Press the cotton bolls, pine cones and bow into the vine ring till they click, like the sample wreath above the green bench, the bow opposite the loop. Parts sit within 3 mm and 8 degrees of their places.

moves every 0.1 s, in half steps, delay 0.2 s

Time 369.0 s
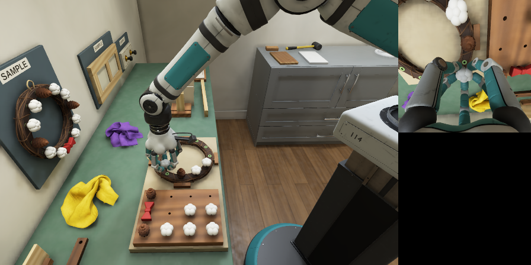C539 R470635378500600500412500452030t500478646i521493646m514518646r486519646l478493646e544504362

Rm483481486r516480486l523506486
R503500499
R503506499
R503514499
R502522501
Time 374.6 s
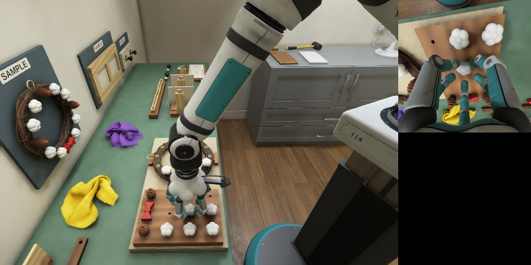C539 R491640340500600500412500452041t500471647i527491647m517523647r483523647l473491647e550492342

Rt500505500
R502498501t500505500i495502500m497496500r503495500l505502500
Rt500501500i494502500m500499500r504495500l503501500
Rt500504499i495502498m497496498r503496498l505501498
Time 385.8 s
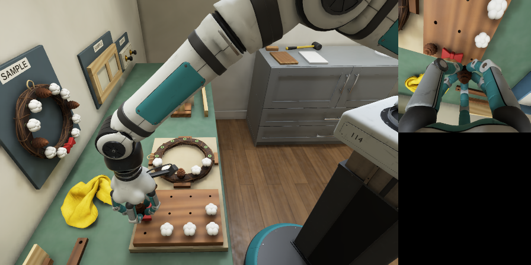C539 R459626333499600500441499419025t500480646i518494646m512516646r488517646l480494646e542505338

R497498607501520498500
R498498605502520501500
R498498605502520501500
R499498604500520500500
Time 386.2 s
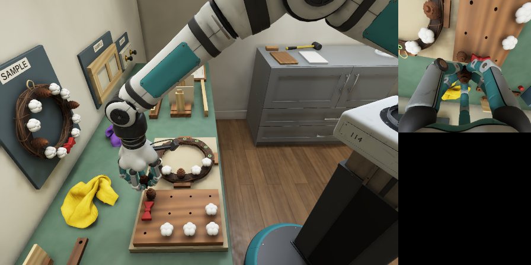C539 R458625355500600499431500428025t500480646i518494646m512516646r488517646l480494646e542504349

R498498603500520500500
R497498604502520501500
R498500605502520501500
R499502601500520500500
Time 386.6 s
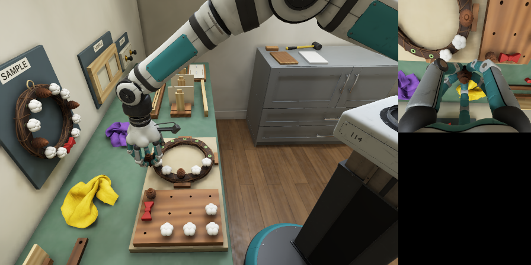C539 R457625377500600499421500439025t500480646i518494646m512516646r488517646l480494646e542507360

R501518588500518500500r513484489
R500534570502514501500
R501542542t500514492i479506487m486482487r514483487l522506487
R502536518
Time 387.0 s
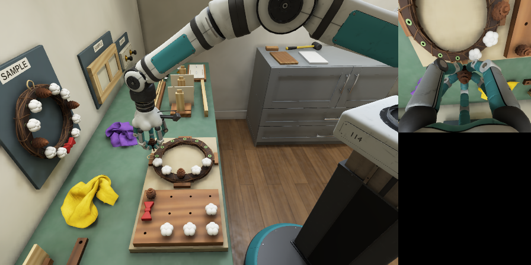C539 R457628398500600499413500450025t500480646i518494646m512516646r488517646l480494646e542514370

R502524504
R502510501
hold
hold
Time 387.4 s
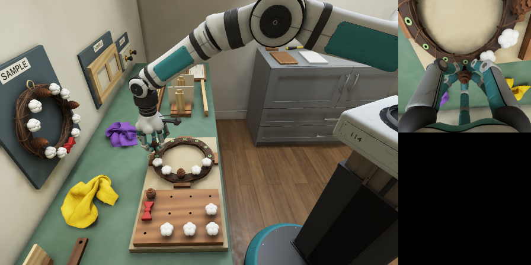C539 R456635402500600500412500452025t500480646i518494646m512516646r488516645l481494646e541521373

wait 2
R502498497
R503498495
hold
R504496498
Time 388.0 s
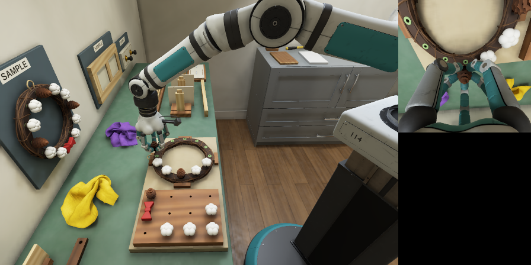C539 R456635402500600500412500452025t500480646i518494646m512516646r488516645l481494646e540521373

hold
hold
R504504498
R502514497
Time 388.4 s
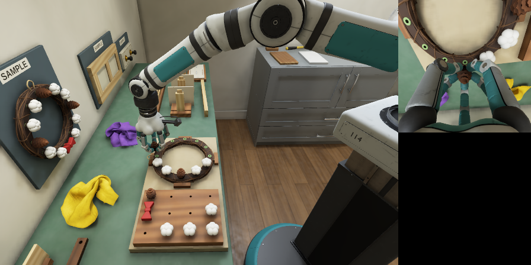C539 R457635402500600500412500452025t500480646i518494646m512516646r488516645l481494646e541521373

R502524497
R503532499
R503538499
R503540499
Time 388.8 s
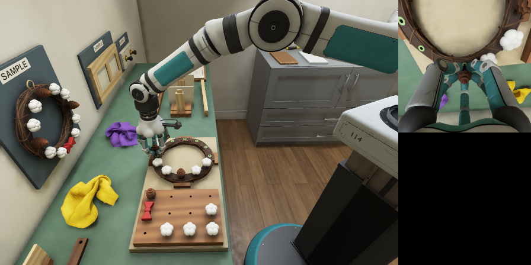C539 R457639401500600500412500452025t500480646i518494646m512516646r488516645l481494646e540523373

R501528498
R501522498t500517491i475508485m484480485r513482487l523508486
R500504500
R502484501
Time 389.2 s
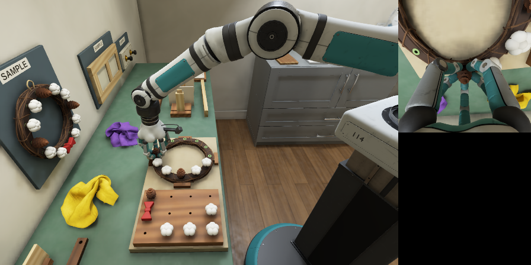C539 R457643401499600500412499452024t500480645i519493646m512516646r488516645l481494645e539527373

R502480501
hold
R501486498
hold
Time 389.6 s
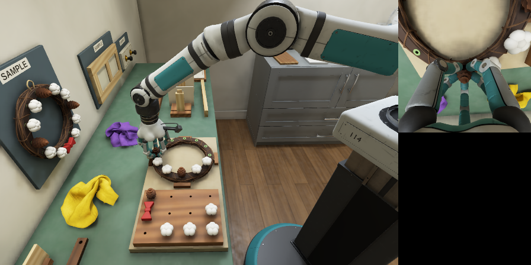C539 R457642402500600500412500452024t500480646i518493646m512515646r488516645l481494646e539526373

R498490499
hold
hold
R500502500
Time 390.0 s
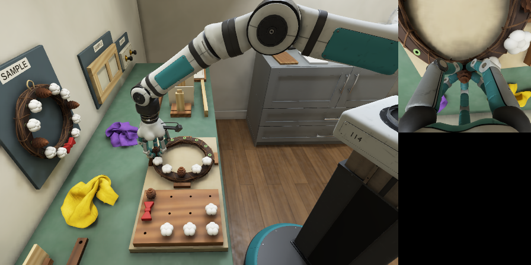C539 R457641402500600500412500452024t500480646i518493646m512515646r488516645l481494646e540525373

R500508500t500513493i481507488m488485489r510486490l519506489
R500508500t500504498i493503497m496495497r504495497l507502497
R501502498t500499500i501500500m500501500r500501500l499500500
R501498498
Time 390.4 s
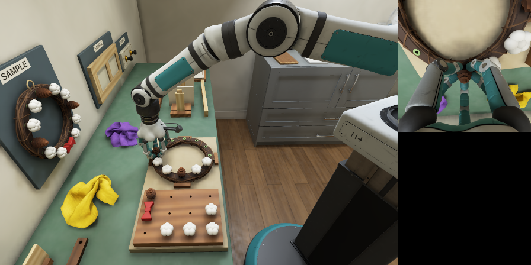C539 R457643402500600500412500452024t500480646i519493646m513516646r488516645l481494646e539526373

Rt500499500m500501500r499500500
Ri500500499r499500500l499500500
Rt500498500i502499500m501502500r498502500l498499500
Rt500496499i504499499m502503499r498503499l496499499
hold
Rm502502500r500501500l498499500
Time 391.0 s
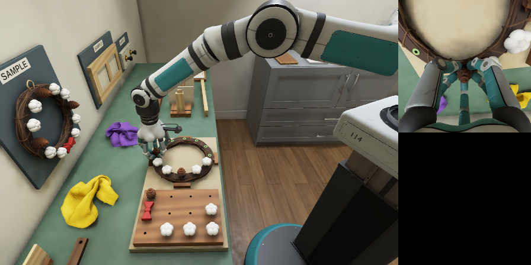C539 R457643402500600500412500452030t500476646i522492647m514518647r486518645l478493646e539526373

R503494499t500499501i503500501m501502501r500501502
R503476499i502500501m501502501r499502502l499500501
R504456498
R504430491
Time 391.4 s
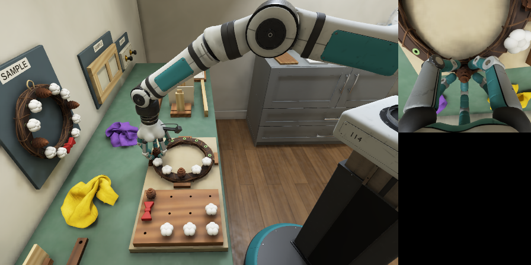C539 R457642402500600500412500452036t500473646i525491646m516520646r485520646l475492646e539526373

R509416477500502500500t500498500i502500500m501502500r499502500l498499500
R515420450r499502500
R523440424498504499500r499502500
R525464406498506499500
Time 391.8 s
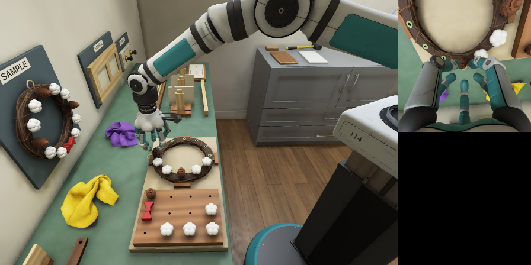C539 R457628398499600500412499453039t500472647i526491647m517522647r484522647l474492646e542516371

R526484399500506500500
R528496395501506498500
R528498395500506500500
R528498395498506499500
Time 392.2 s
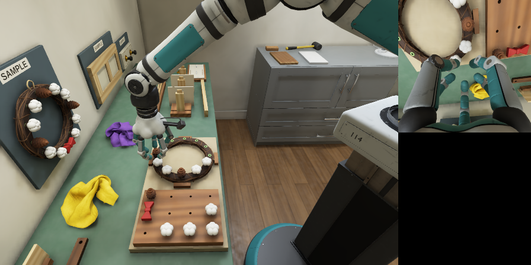C539 R462622378499600500410499456042t500471647i527491647m517523647r483523647l473491646e545502362

R529496397498508499500
R529498397500508500500
R527498397500506500500
R527498397498506499500
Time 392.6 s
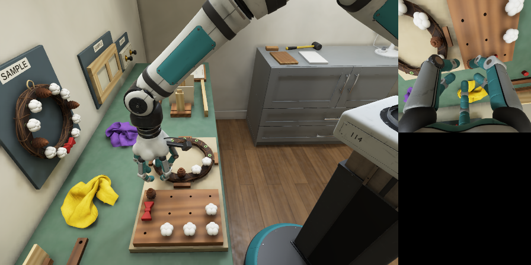C539 R468622356500600500408500461042t500471647i527491647m517523647r483523647l473491646e547496352

R527500400498506499500
R524502412500506500500
R521506427500504500500
R514512451
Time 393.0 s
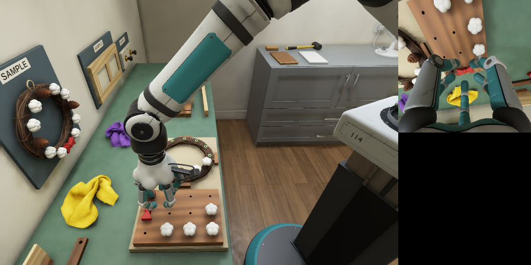C539 R473622334500600500406500465042t500471647i527491647m517523647r483523647l473491646e550492341

R508516474
R504510491
hold
hold
